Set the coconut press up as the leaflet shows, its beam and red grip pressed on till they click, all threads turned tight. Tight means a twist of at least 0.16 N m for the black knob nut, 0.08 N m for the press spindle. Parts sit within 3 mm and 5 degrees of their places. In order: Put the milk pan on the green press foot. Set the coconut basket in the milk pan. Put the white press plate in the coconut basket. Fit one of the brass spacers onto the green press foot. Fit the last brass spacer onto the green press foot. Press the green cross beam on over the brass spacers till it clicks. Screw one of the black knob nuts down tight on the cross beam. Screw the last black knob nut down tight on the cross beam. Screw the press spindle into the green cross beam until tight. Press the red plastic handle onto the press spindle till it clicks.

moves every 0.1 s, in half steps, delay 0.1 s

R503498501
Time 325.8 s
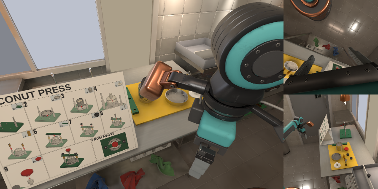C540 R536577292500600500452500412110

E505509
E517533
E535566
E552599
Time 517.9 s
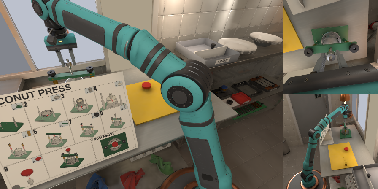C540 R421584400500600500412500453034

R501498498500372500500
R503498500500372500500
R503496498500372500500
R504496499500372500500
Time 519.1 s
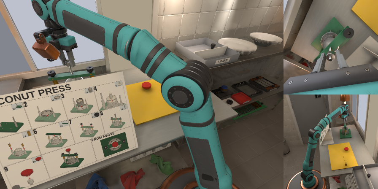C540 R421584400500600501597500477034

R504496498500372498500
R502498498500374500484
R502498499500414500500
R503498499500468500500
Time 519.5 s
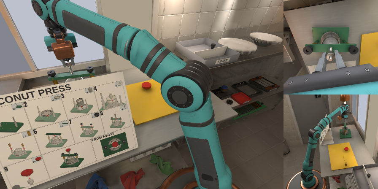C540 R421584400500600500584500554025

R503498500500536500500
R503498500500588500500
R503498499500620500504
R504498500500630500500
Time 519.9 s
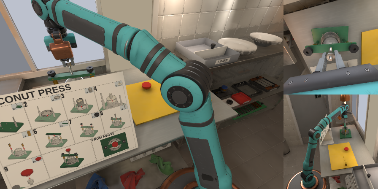C540 R421584400500600500595500530025

R504498499500632500500
R504498500500632500500
R504498499500632500500
R504498498500632500500
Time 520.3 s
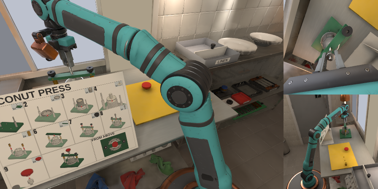C540 R421584400500600500587500450025

R504498499501632502500
R504498498501632501500
R505498499502632501500
R504498499502634501500
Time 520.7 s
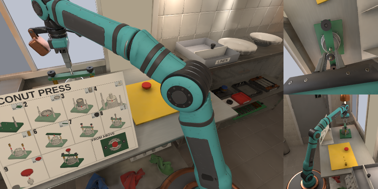C540 R421584400500600500521500402025

R504498498502634500500
R506498499502632500500
R506498498502632499500
R506498499502632499500
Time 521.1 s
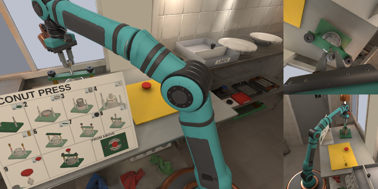C540 R421585400500600500442500419025

R504498499501632499500
R504498498501632498500
R505498498500632500500
R504498499500632500500
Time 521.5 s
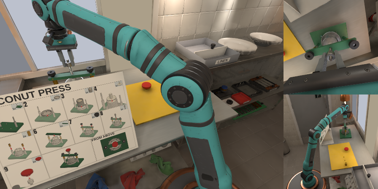C540 R421585400500600500401500489025

R504498498500632500500
R504498497500634500500
R504498498500634500500
R503498498500632500500
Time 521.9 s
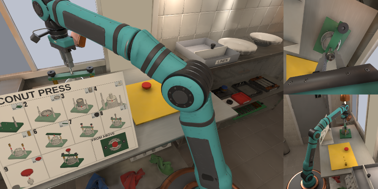C540 R421585400500600500425500567025

R504498498500632500500
R504498498500630500500
R503498499500600500500
R502498498500554500500
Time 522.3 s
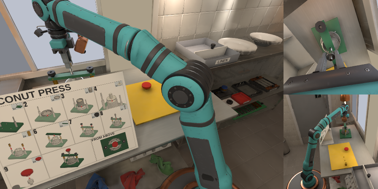C540 R421585400500600500498500600025

hold
hold
hold
R504498500500488500510
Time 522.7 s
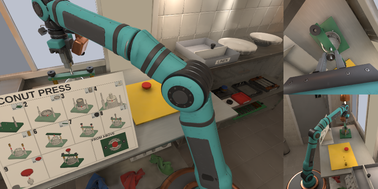C540 R421585400500600500512500599025

R504498500500472500509
R504498500500436500500
R504496498500402500500
R502496498500380500500
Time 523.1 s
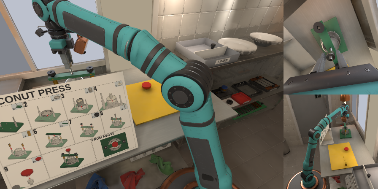C540 R421585400500600500487500599034

R502496498500374500500
R503498499500372500500
R504498498500372500500
R504496499500372500500
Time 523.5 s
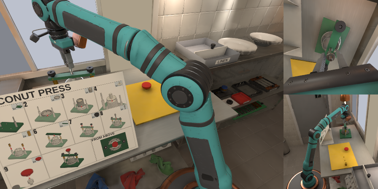C540 R421585400500600500420500560034

R503496498500372500500
R502496499500372500500
R502498500500372500500
R502496498500372502500
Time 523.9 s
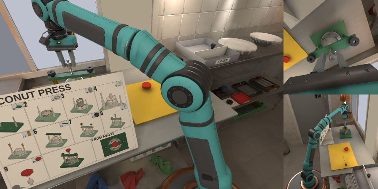C540 R421585400501600500401501484034

R502496499499372502500
R504496497500376500480
R503498500500418500500
R504498499500474500500
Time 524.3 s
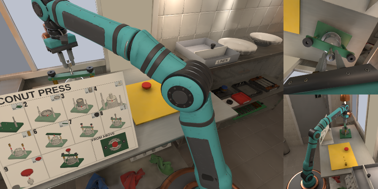C540 R421585400500600500442501419025

R504498500500536500500
R503498498500580500500
R504498499500584500500
R503498500500566500500
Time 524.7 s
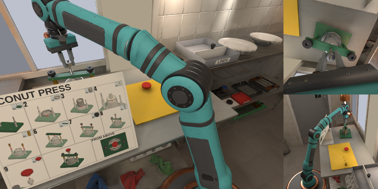C540 R421585400500600500425500434025

R503498500500548500500
R503498499502540501500
R503498499502538501500
R503498499500538500500
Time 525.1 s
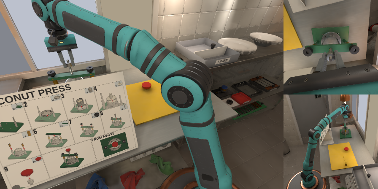C540 R421585400500600500408500461025

R504498500500538500500
R504498499502538501500
R504498499502538500500
R504498499500538500500
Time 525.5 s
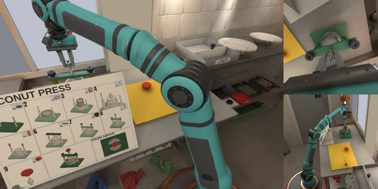C540 R421585400500600500401500484025

R504498499500538500500
R504498500502538500500
R504498500502538500500
R504498500500538500500
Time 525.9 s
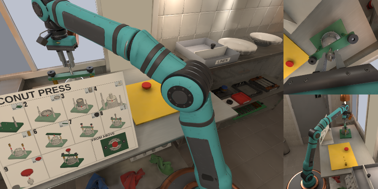C540 R421585400500600500400500509025

R504498500500540500500
R504498499502538500500
R504498499502532500500
R504498499500522500500
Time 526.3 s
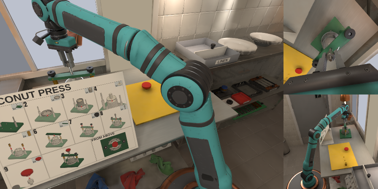C540 R421585400500600500405500532025

R504496499500492500500
hold
hold
hold
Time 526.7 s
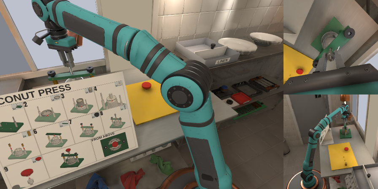C540 R421585400500600500405500532025

hold
R504496499500512500500
R504496499500524500500
R504496499500524500500
hold
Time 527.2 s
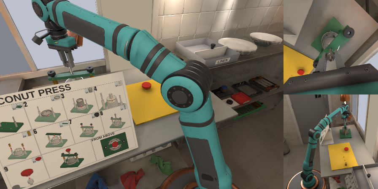C540 R421585400500600500407500537025

hold
hold
R504496498500500500517
R504494498
